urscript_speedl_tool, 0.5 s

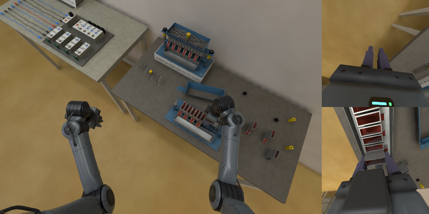R 270 790 237, 0 100 0, 55 0 84, 54. L -332 760 202, 0 100 0, 17 0 99, 17. Base. Camera 966, 0 93 36, 100 0 0

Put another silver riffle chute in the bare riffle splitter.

speedl(in_tool([0.000, -0.001, 0.065, 0.00, 0.00, 0.00]), a=5) # right
rq_move(122) # right
speedl(in_tool([0.000, 0.000, 0.000, 0.00, 0.00, 0.00]), a=5) # left
rq_move(209) # left
set_base([0.000, 0.000, 0.000])
